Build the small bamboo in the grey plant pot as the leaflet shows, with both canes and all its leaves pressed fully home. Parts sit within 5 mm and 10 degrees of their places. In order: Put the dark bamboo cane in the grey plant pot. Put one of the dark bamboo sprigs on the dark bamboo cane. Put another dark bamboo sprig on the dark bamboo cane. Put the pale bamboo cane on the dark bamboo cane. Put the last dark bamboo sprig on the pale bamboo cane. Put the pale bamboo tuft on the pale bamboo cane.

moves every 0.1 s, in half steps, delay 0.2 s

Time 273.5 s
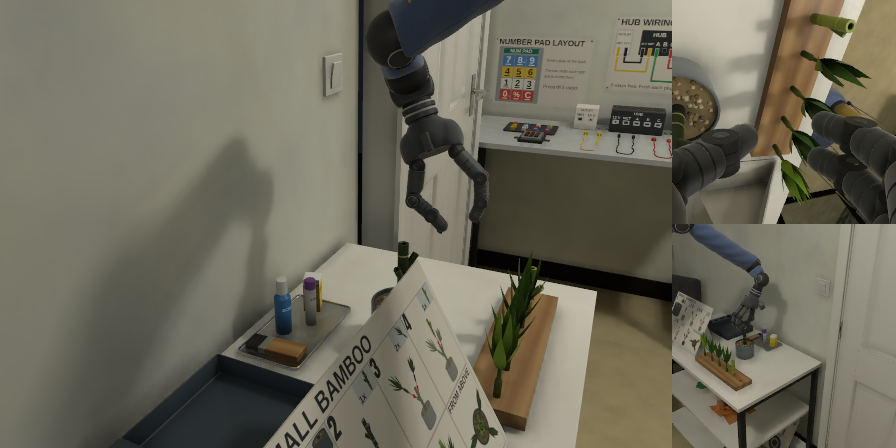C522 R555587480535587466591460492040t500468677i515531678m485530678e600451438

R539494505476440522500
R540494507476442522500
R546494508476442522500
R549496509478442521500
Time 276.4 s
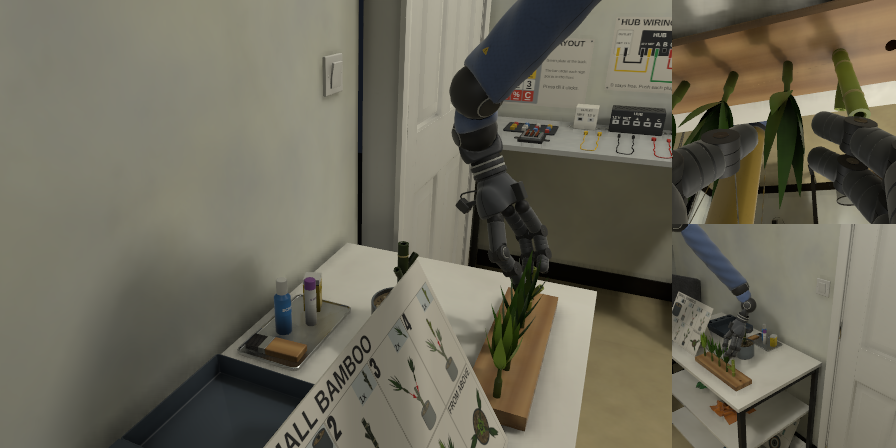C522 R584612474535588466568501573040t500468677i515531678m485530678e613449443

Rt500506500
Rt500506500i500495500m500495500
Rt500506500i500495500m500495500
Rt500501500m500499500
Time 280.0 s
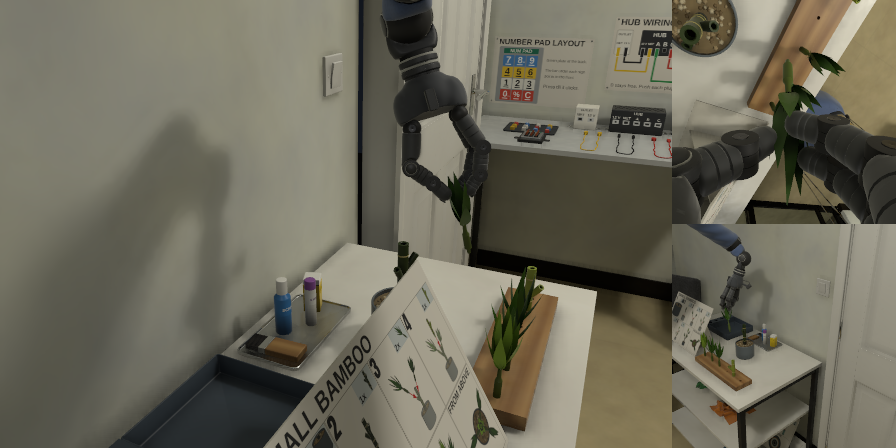C522 R541567457525595480595472489010t500484675i515510675m485522678e615431432

R412488457540546524500
R408496457534544523500
R411508465525538520500t500525488m500472488
R441528486513524513500
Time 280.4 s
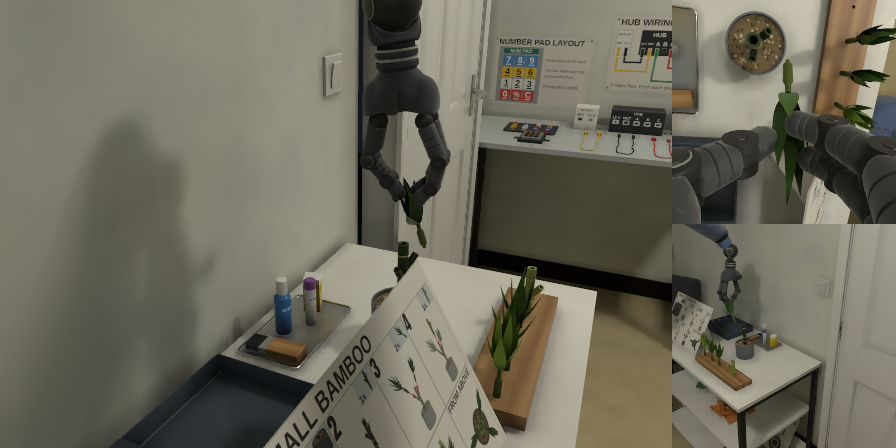C522 R522565449508600502588494452010t500484675i515510675m485522678e617433434

R475544509504512507500
R504546524
R515538523
R512518511501500502500t500521491i500489495m500476490
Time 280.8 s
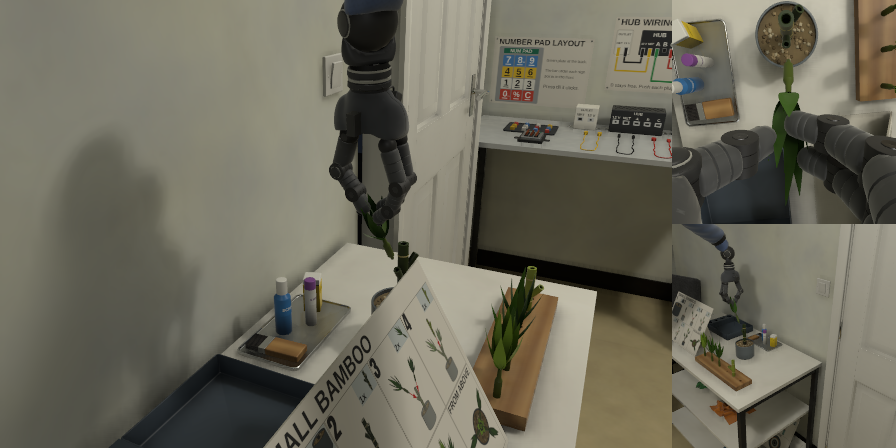C522 R514573450504600507581501442010t500483675i515510675m485522677e612438436

R506504501t500517493i500492496m500479492
hold
hold
R503500501503500501500
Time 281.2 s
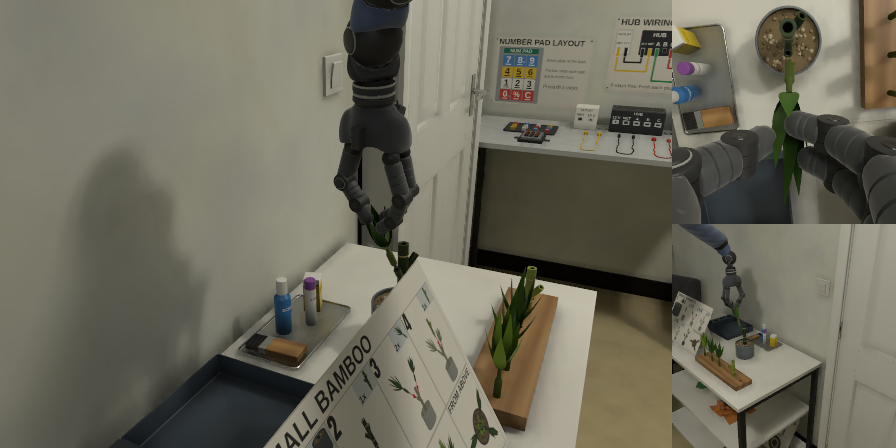C522 R515576451503600508581502442011t500483676i515510675m485522678e612440437

R504504502504500499500
R503504501
R502502499
hold
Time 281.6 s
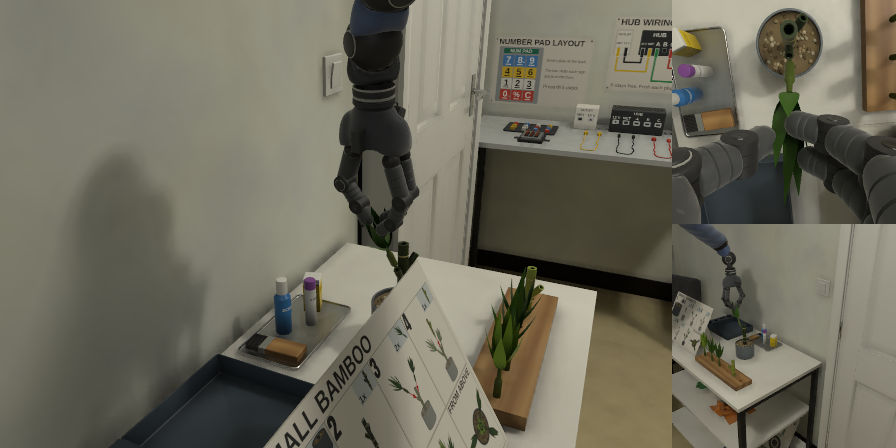C522 R515577452503599509581503442011t500483676i515510675m485522678e612440437

hold
hold
R506498498503498501500
R507500500
R507502500
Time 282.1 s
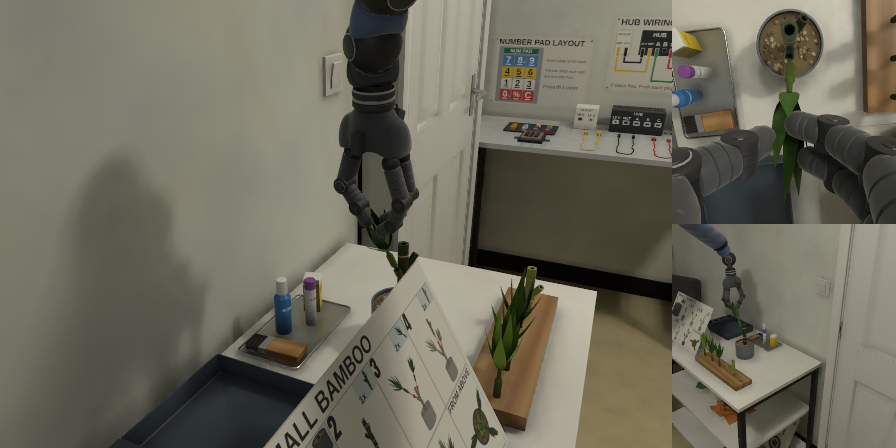C522 R515578452503599510582503442011t500483676i515510675m485522678e612440437

R507504503
R506504506
R506504506
R508502505498500501500
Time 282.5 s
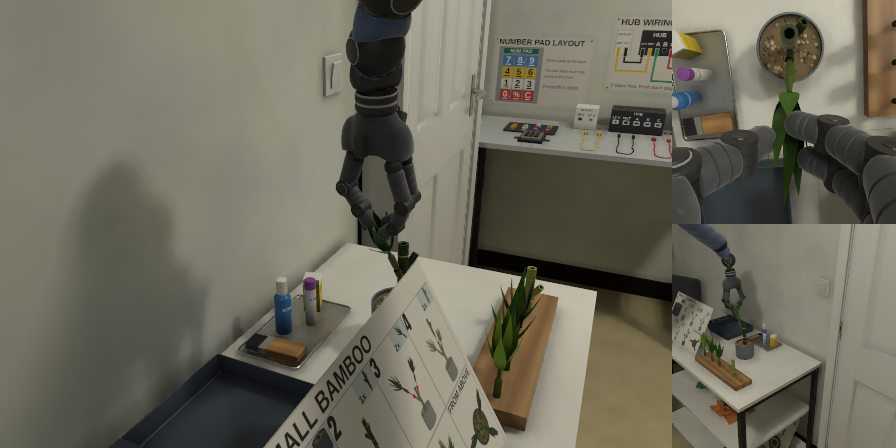C522 R516579453503599511582504443011t500483676i515510675m485522677e612440437

R510500505498500504500t500519492i500491496m500478491
R509502506498500504500t500522491i500488495m500475490
R509504506t500524488i500486493m500473488
R506506506t500521491i500488495m500475490
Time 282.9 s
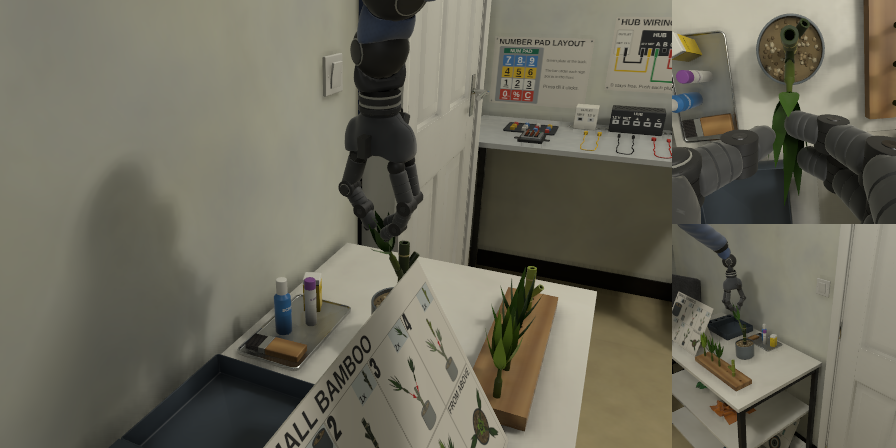C522 R517580454501600509582504443010t500483676i515510675m485522677e615442439

R508508505t500524488i500486493m500473488
R508510505t500525487i500485493m500472487
R508510505
Rt500525488m500472488
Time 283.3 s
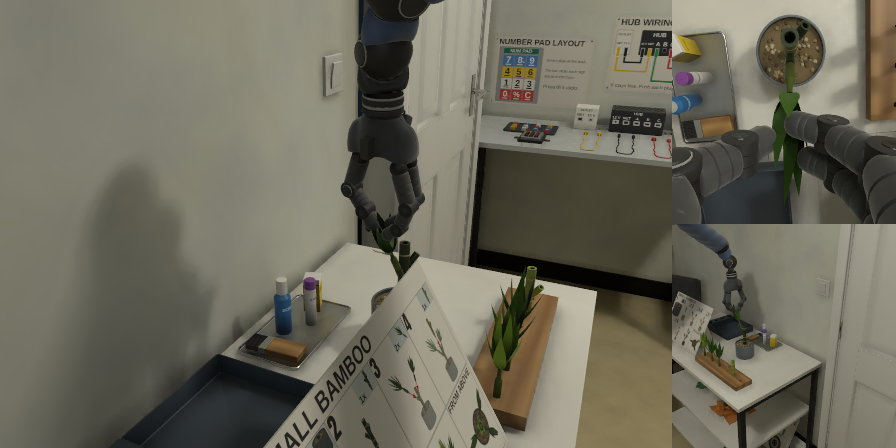C522 R518581455501600509582504443010t500483676i515509675m485522677e615443440

R506506501
hold
hold
R504504499
R502502496
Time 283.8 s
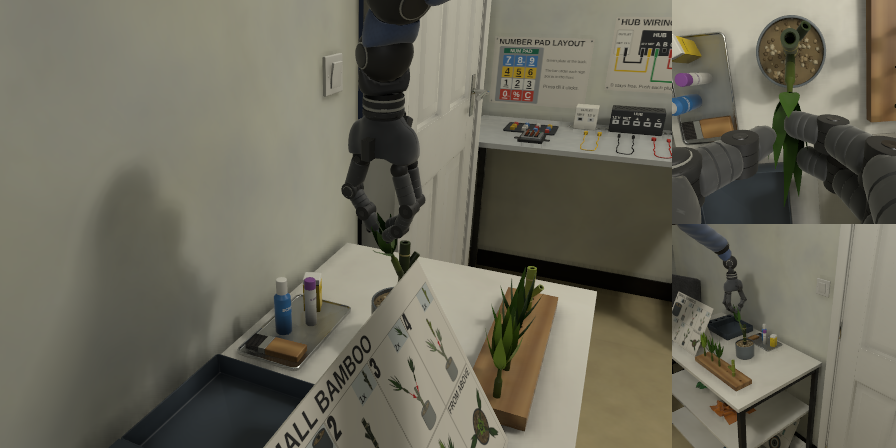C522 R518581455501600509582504443010t500483676i515509675m485522677e615443440

R501500494502500499500
R500498493
R501496494502500499500
hold
Rt500520491i500489495m500476490
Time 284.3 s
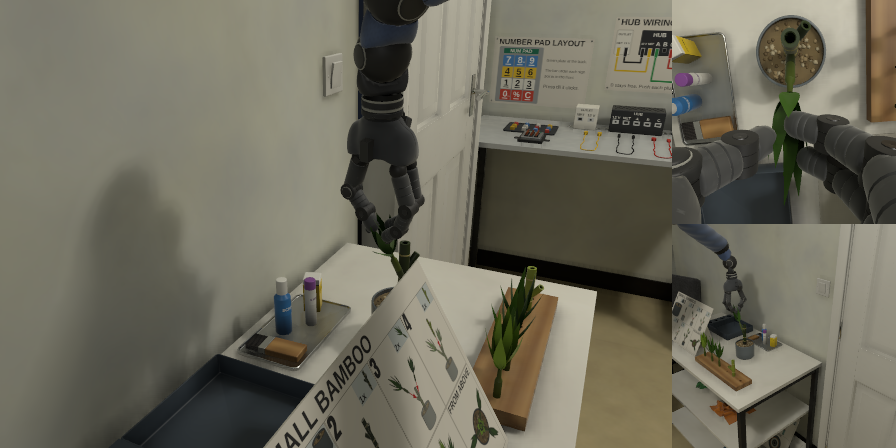C522 R517581455502600510582504443010t500483676i515509675m485521677e614442439

Rt500516494i500492497m500479492
hold
Rt500517493m500479491
Rt500509496i500496498m500489496
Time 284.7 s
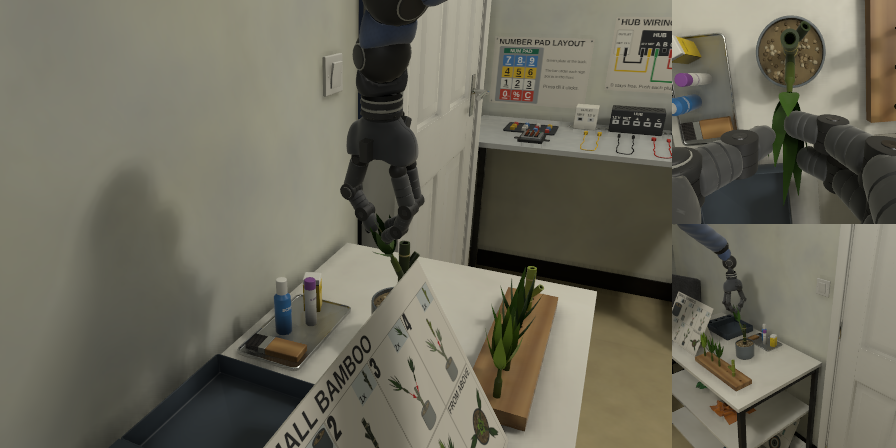C522 R517581455502599510582504443010t500482676i515509675m485522677e614442439

Rt500501500i500500499m500499500
Rt500499500i500502500m500501500
Rt500498500i500503500m500502500
Rt500497499i500504500m500503499
Rt500491500i500512501m500508500
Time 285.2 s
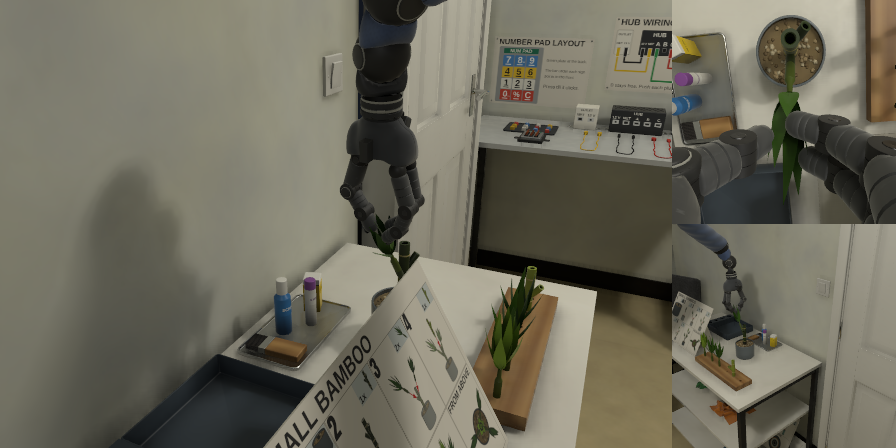C522 R517581455502599510582504443014t500481677i515511675m485523678e614442439

Rt500483500i500518502m500516500
Rt500486500i500517502
Rt500493500i500512502m500505500
Rm500497500
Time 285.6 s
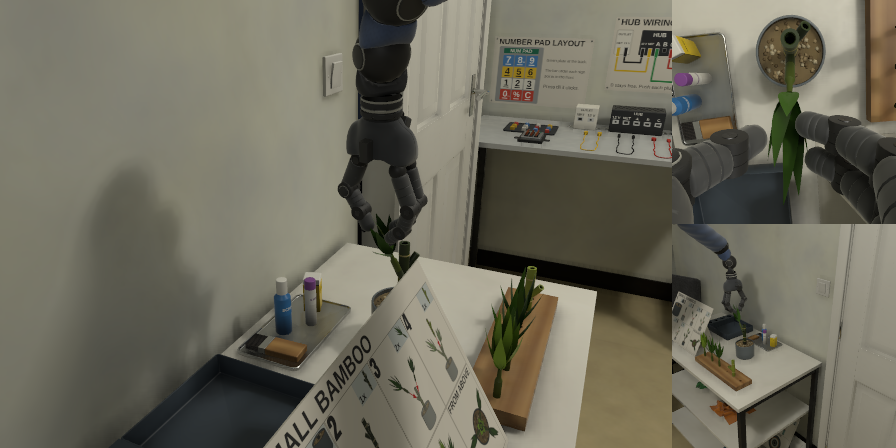C522 R517581455502599510582504443038t500469676i515524676m485534678e614442439

hold
hold
Ri500501500
hold
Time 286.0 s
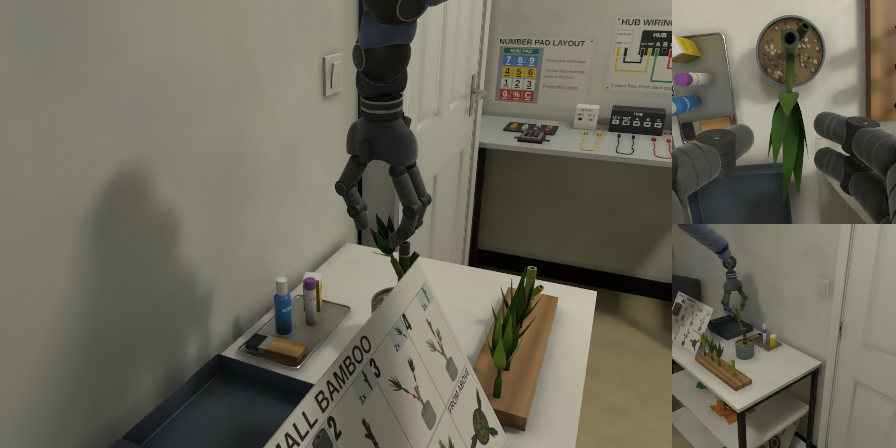C522 R517581455502599510582504443046t500465676i515533678m485535678e614442439

hold
R502478496
R503460493
R502444492
R507440493500502500500
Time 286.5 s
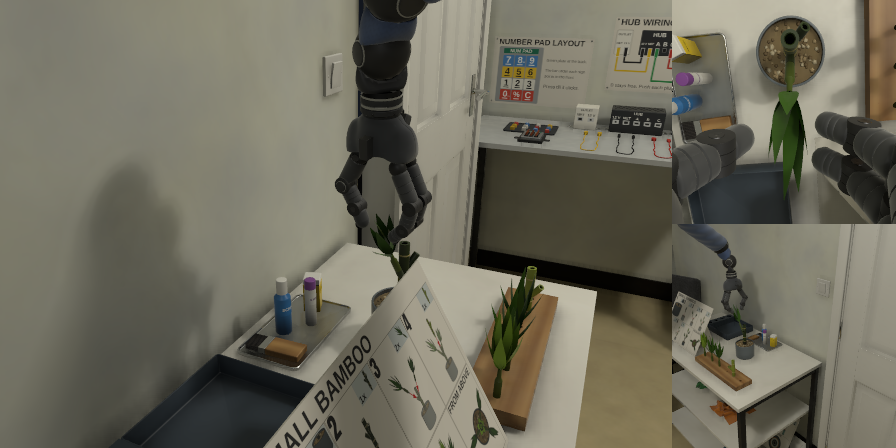C522 R517578454502599510582504443046t500465676i515533678m485534678e615440438

R527438494499506503500
R551446498498512508500t500503500i500497500m500497500
R562470503496518512500t500507499i500495499m500495500e586502530
R558494505494520516500t500502500i500498500m500498500e583504525
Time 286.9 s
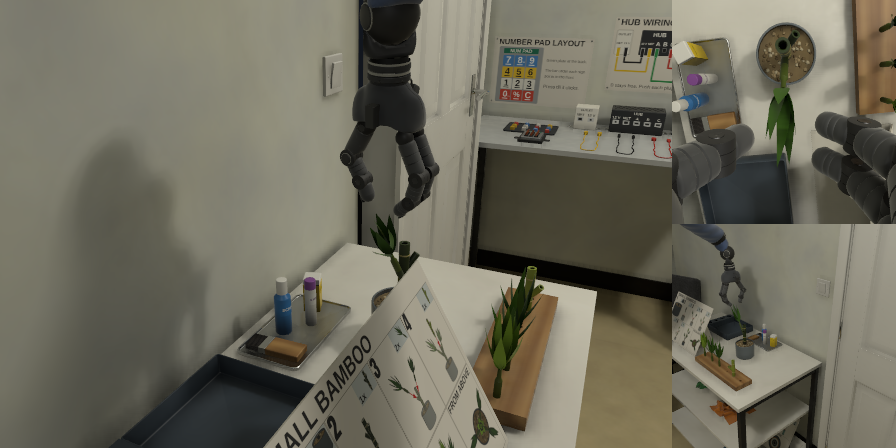C522 R522566453499600510579506439045t500466676i515533678m485533678e626435439

R551508505494518516500t500508498i500493499m500494499e580502520
R550512503493518519500t500498501i500500501m500500501e582500516
R553512504491520520500e587498513
R555510505489522524500m500502501e593496507
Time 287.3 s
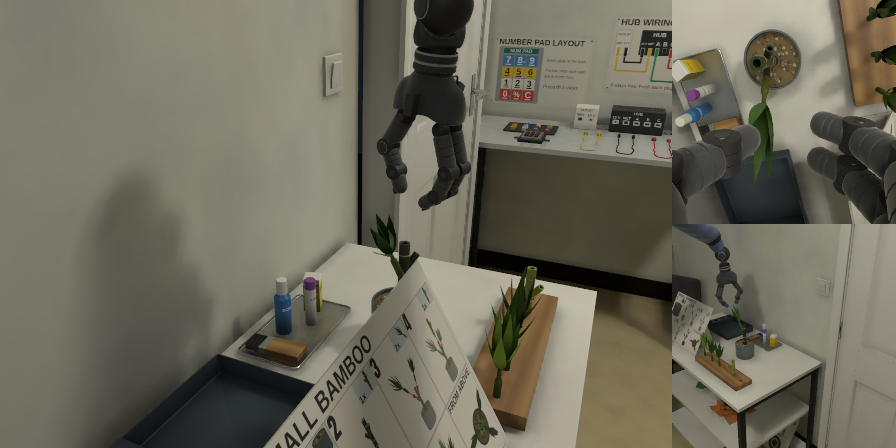C522 R533567454488599506569513429033t500472675i515528678m485528677e644435443

R557510506487524525500i500502500e594494501
R561512506484526527500e594490494
R574518507479534530500e602482484
R589522509475542531500e608484480
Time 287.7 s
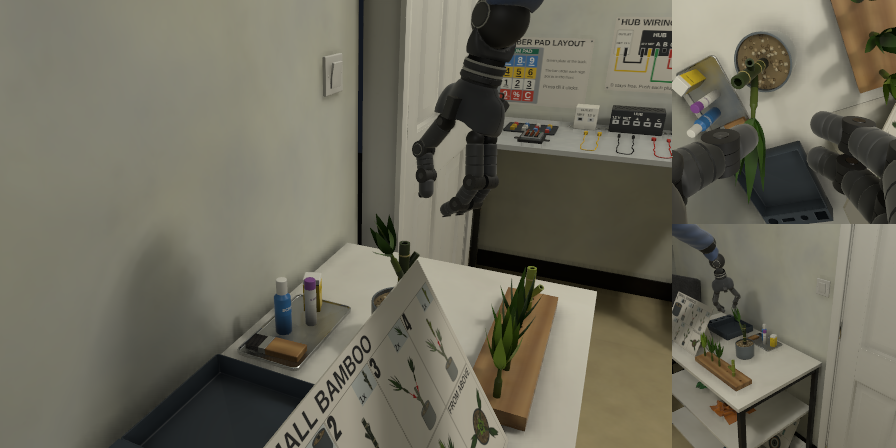C522 R543570455472596501553516417040t500468677i515530678m485530678e664432442

R601524508471548526500e612506489
R606526510470552517500e610524497
R611530509468554506500e598524496
R612530511471552500500
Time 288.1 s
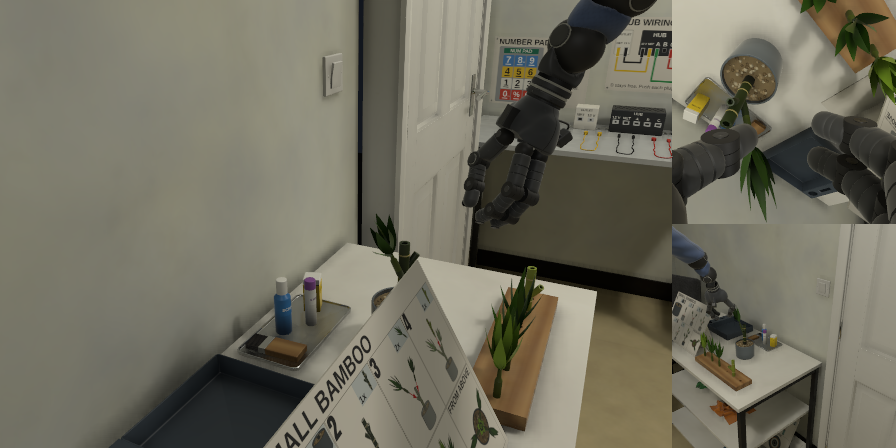C522 R562576457455589496519505402040t500468677i515531678m485530678e688430438

R605528508476544496500
R593526507482536498500e563518490
R573534505486524497500e552532502
R548538504492516498500e528534513
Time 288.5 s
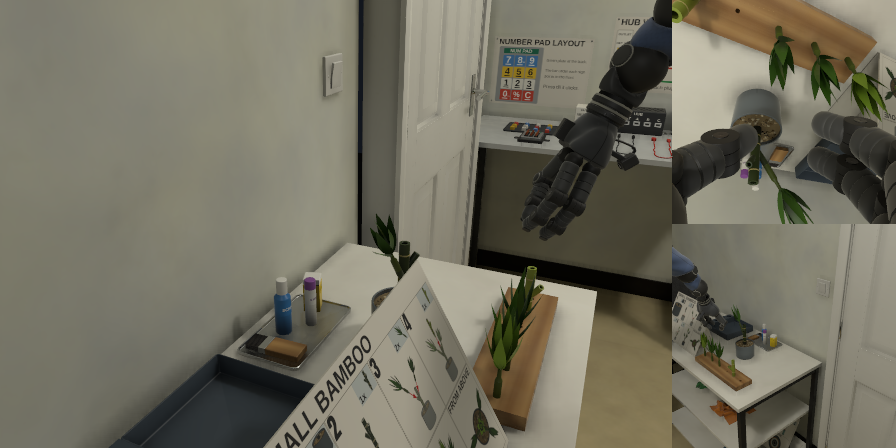C522 R584582459453588495487487402040t500468677i515531678m485530678e705433434

R516540502e496530524
R493532497e479524526
R490518495e480518520
R495504496e490510511
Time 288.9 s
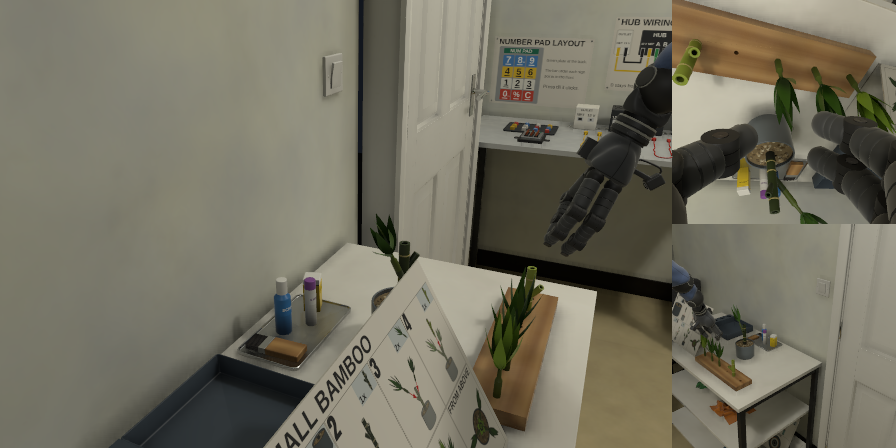C522 R589590459453588494480483404040t500468677i515531678m485530678e708438437

hold
hold
hold
hold
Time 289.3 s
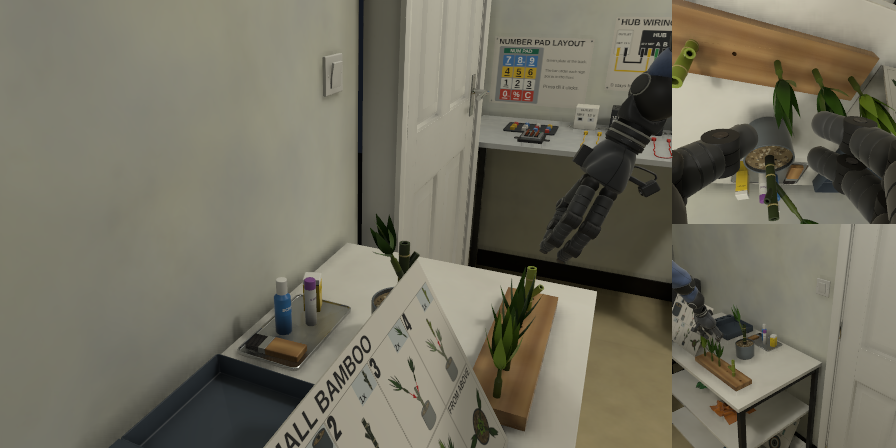C522 R589591459453588495480483404040t500468677i515531678m485530678e707439437

R497498499
R497498499
hold
hold
R490512495
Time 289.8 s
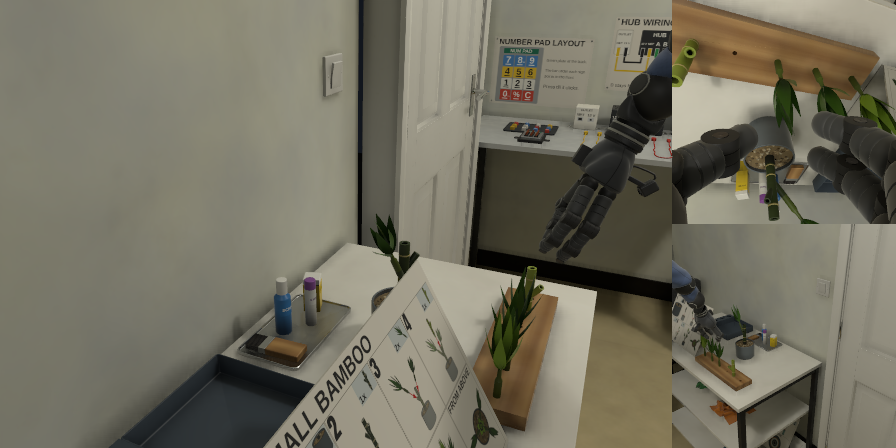C522 R588591459453588495480483403040t500468677i515531678m485530678e707439438

R480530491
R473544491499500498500
R471548492
R473548491
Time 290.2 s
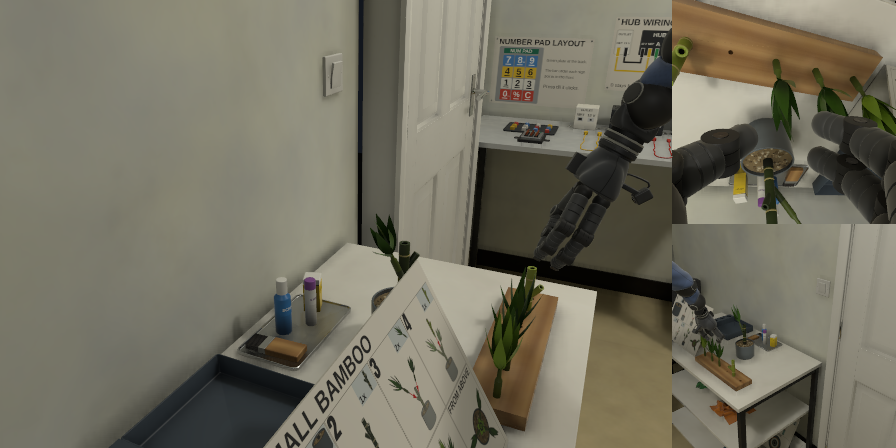C522 R585597458454588494480483404040t500468677i515531678m485530678e703443442

R476544492
R481536496
R485528495
R491518497
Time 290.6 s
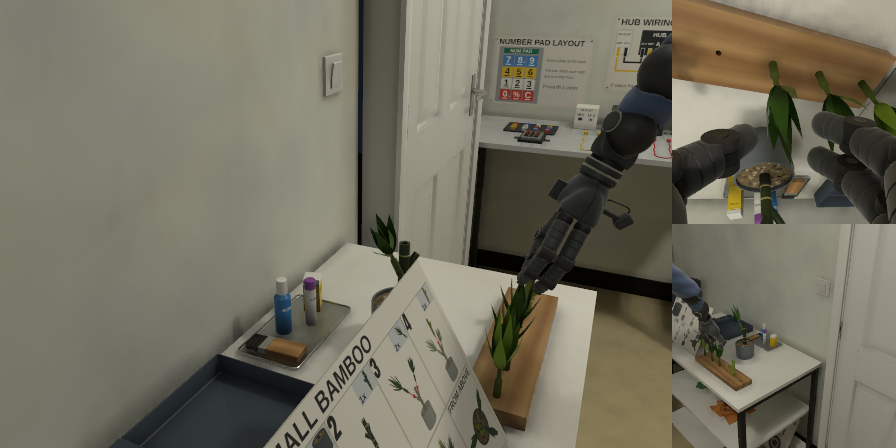C522 R579606457454589494480483404040t500468677i515531678m485530678e696450448

R492510495
hold
hold
Rt500505500i500496500m500495500
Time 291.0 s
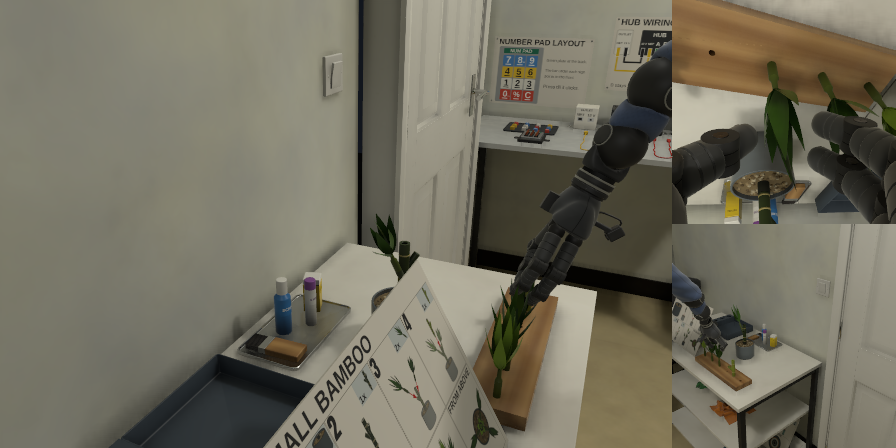C522 R578610457454589494480483404040t500468677i515531678m485530678e694453450

R502498499t500506500i500495500m500494500
Ri500495500
Rt500506500i500495500m500494500
Rt500506500i500495500m500494500
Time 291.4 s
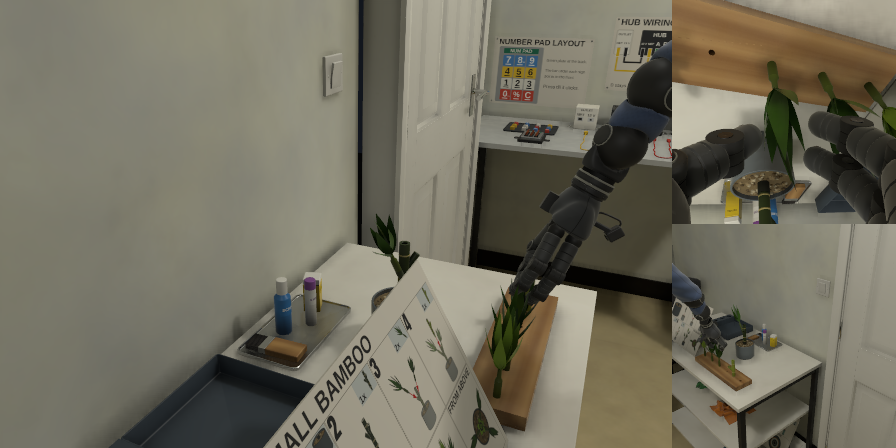C522 R578610457454589494480483404030t500473677i515527678m485525678e694453450

Rt500506500i500495500m500494500
Rt500506500i500495500m500494500
Rt500500499i500495500m500499500
Ri500495500m500499499
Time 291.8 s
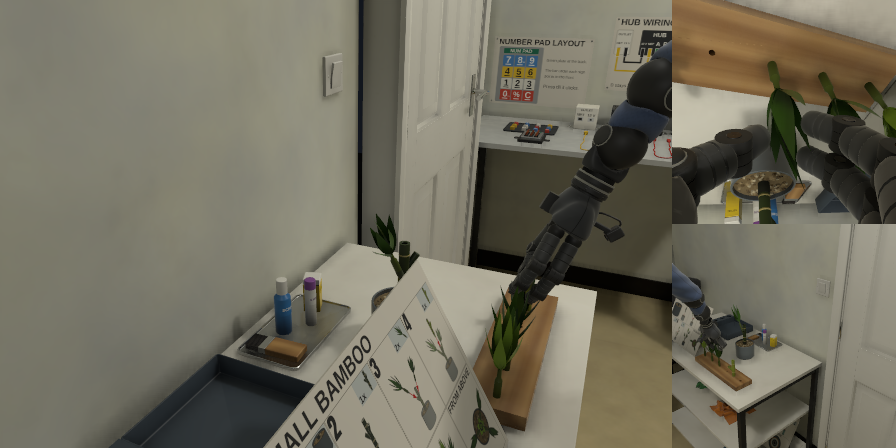C522 R578610457454589494480483404020t500479677i515521678m485521679e694453450

Rt500499499i500495500
Ri500495500
Ri500495500
Ri500494500
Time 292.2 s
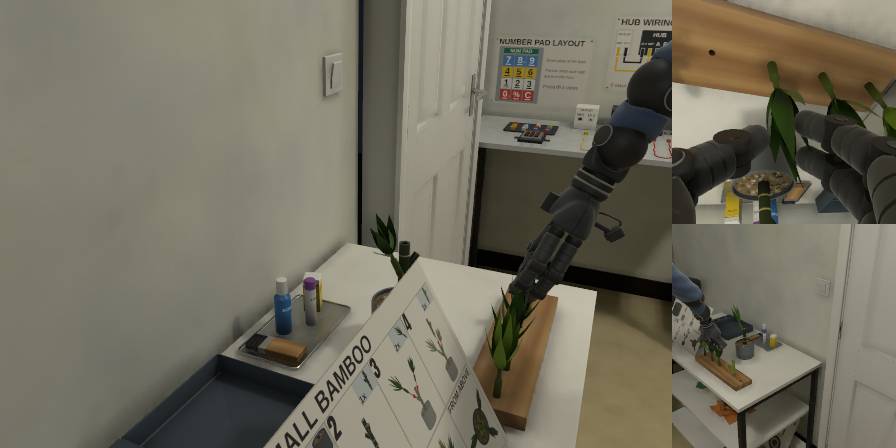C522 R578610457454589494480483404018t500477676i515516678m485521678e694453450

Rt500506498i500496498m500495498
Rt500518493i500488494m500486495
Rt500529487i500481490m500478491
R501496497t500530485i500479489m500476490
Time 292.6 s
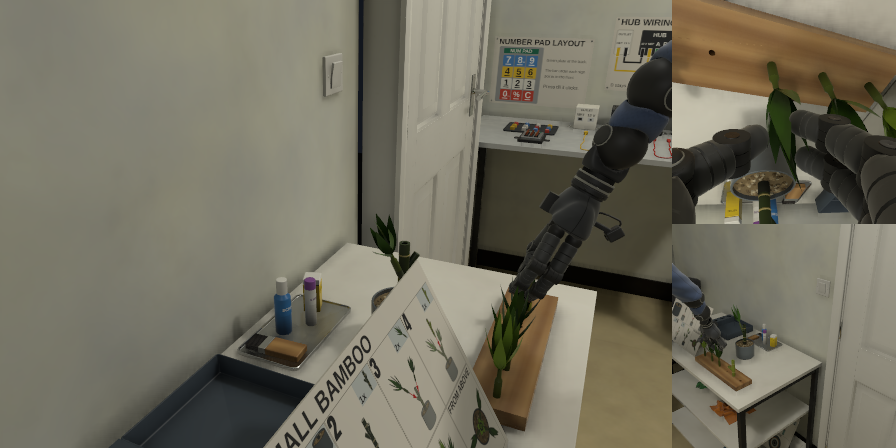C522 R578610457454589494480483404015t500478676i515512678m485519678e694453450

R501490497i500479490
R501484497m500475490
R502474499
R502466499
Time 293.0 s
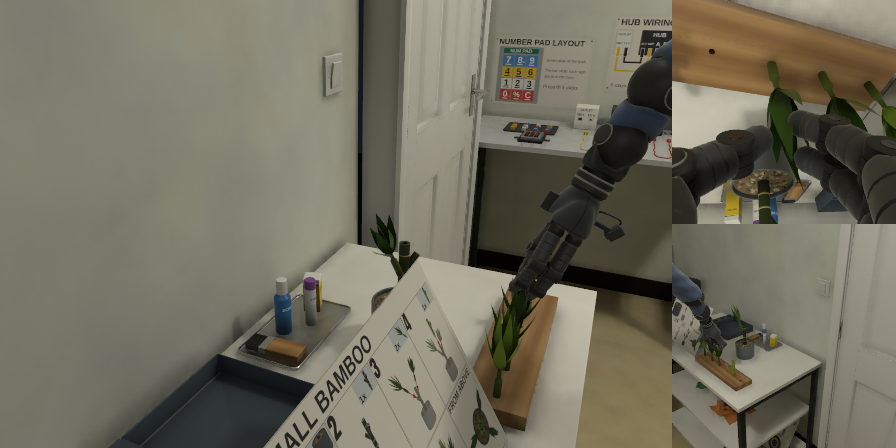C522 R578608457454589494480483404013t500480676i515512677m485519678e695452450

R502458499
R501456497
R502470499
R501488497
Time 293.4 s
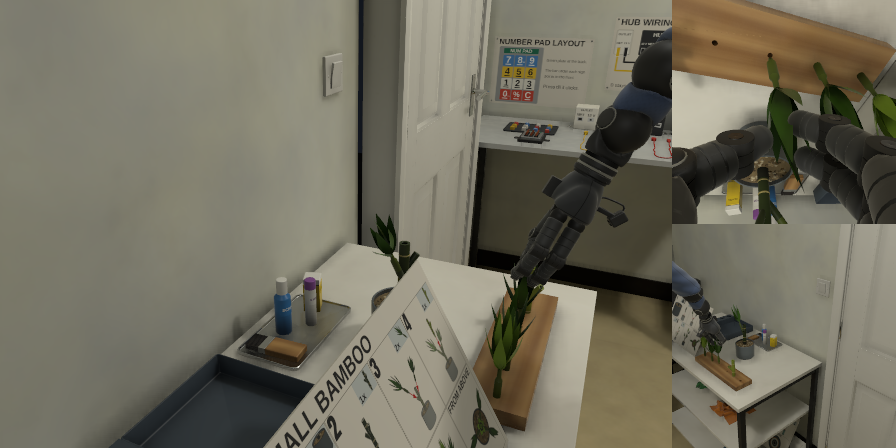C522 R578601457454589495479483404013t500480676i515512677m485519678e697447447

hold
hold
R494468509501494504500
R486438519499486510500
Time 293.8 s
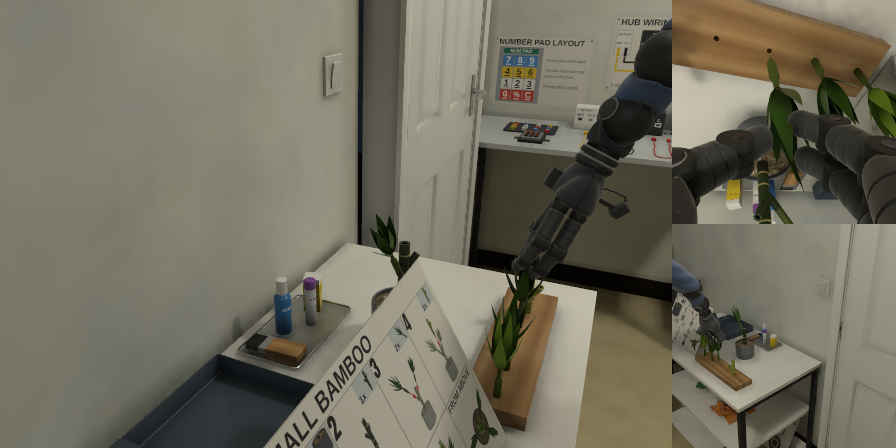C522 R578600457454589494480483404013t500480676i515512677m485519678e698447446

R476426537497470521500
R468432550496456534500
R464440562495448544500
R464444559497448547500
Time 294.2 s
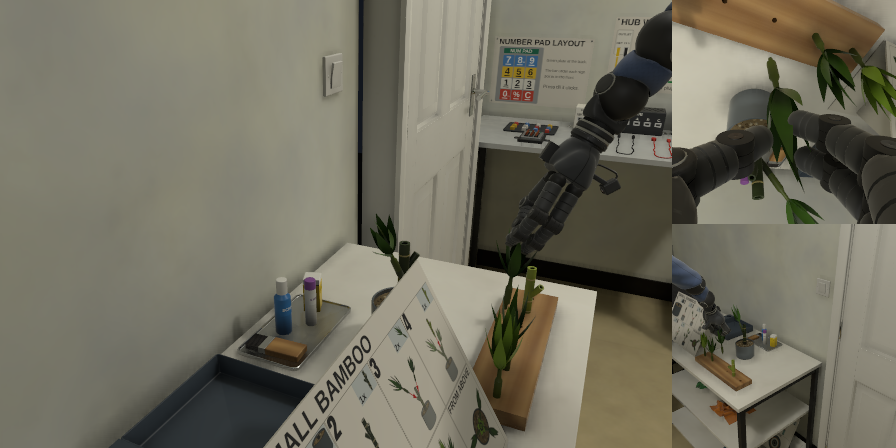C522 R573586464444581483501481402013t500480676i515512677m485519678e704447444

R463444557499452550500
R462442556500456552500
R459450551501466545500
R455466541501476535500
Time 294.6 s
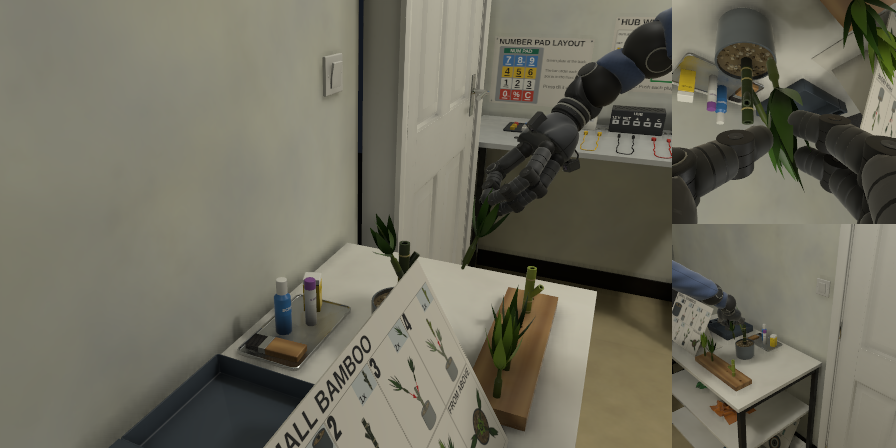C522 R564574476430559460541487410013t500480675i515512677m485519678e707461450

R458496520501488521500
R468520502
R481518493
hold
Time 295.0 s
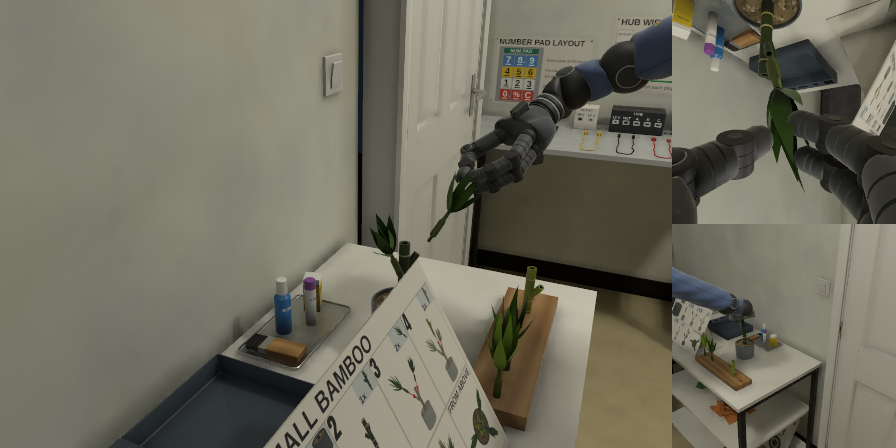C522 R556572482426548452552495415013t500480675i515512677m485519678e703472456

R501498497
hold
R501500497
R498502494
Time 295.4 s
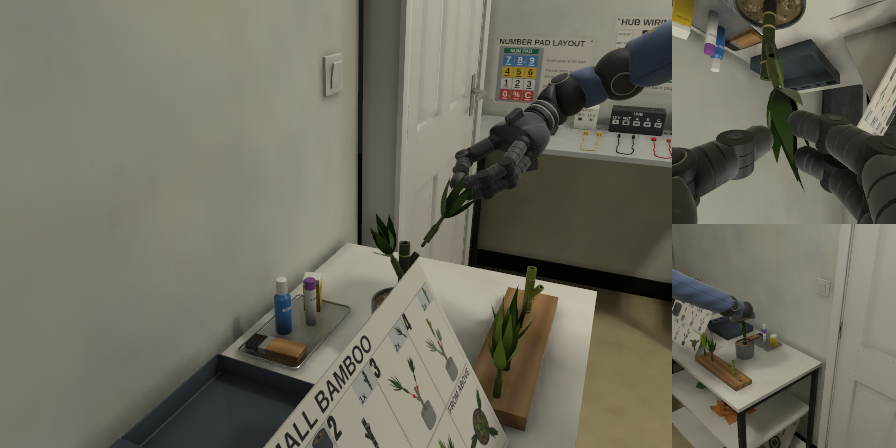C522 R556573482426547453552496415013t500480675i515512677m485519678e703473456

R496502491
R493502490498502501500
R493504490
R495506492
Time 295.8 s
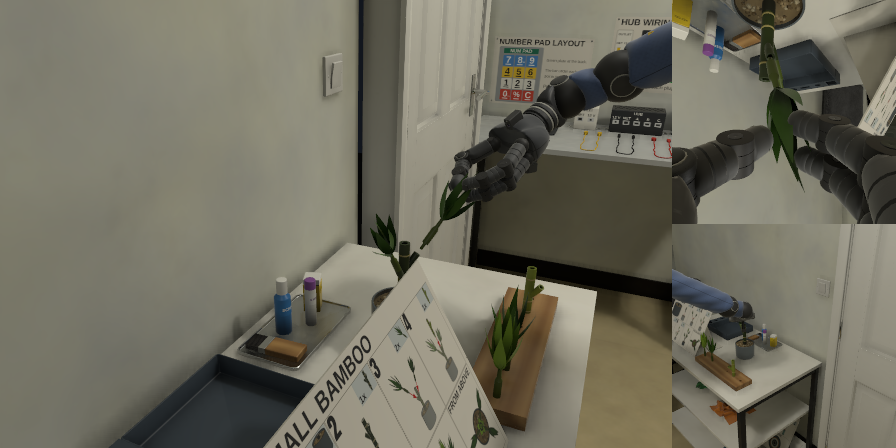C522 R555574480425547453551495414013t500480675i515512677m485519678e703474456

R494506494
R495506496
R495504496
R492500495501500497500
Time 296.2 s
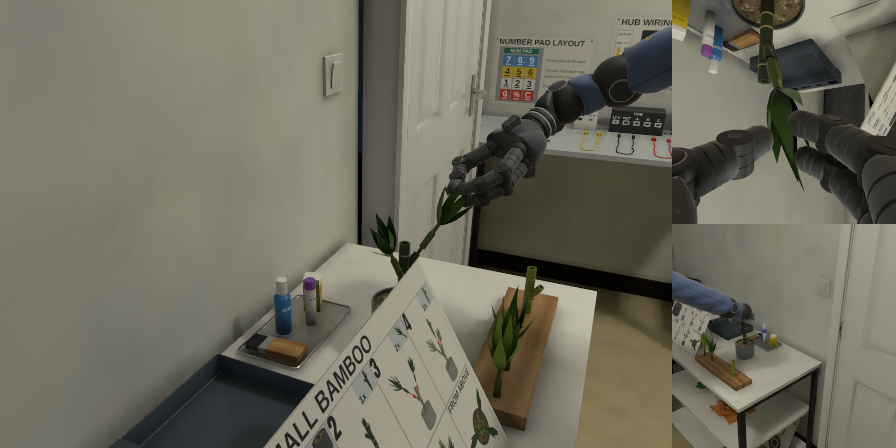C522 R553576480425547453551495414013t500480675i515512677m485519678e702475457

R488496493502500496500
R488496493504500495500
R490498495503500493500
R490496495
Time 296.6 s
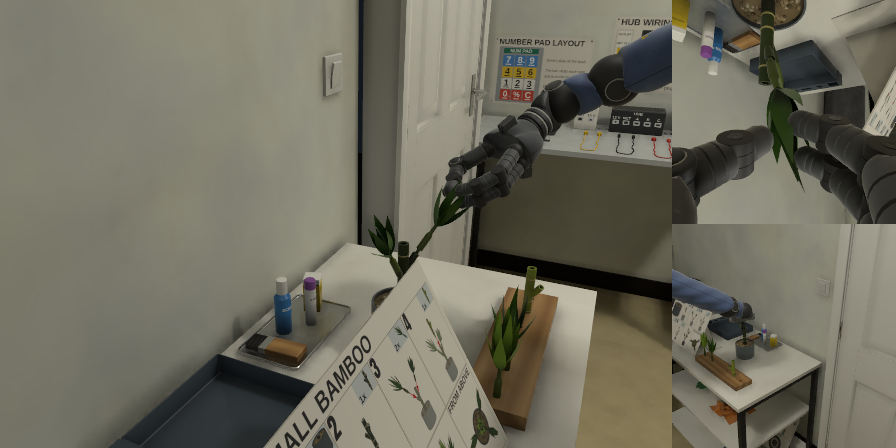C522 R552576479426549453551495414013t500480675i515512677m485519678e700474457

R490500495502502496500
R490504495
R491508494
R492510495
